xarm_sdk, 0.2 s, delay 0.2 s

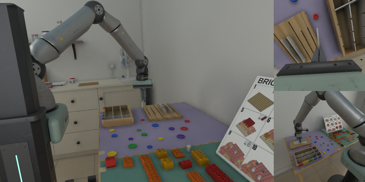R 316 -501 88, 0 0 -100, 38 93 0, 2. Base. Camera -727 -252 369, 96 -19 -21, -21 -98 -6
arm.set_servo_cartesian([315.8, -501.0, 87.8, -179.7, 0.0, 157.9])
arm.set_gripper_position(14)
base.move(0.0, 0.0, 0.0)

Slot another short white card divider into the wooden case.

arm.set_servo_cartesian([327.6, -466.3, 87.2, -179.8, 0.2, 140.9])
arm.set_gripper_position(0)
base.move(-0.1, 0.0, 0.0)
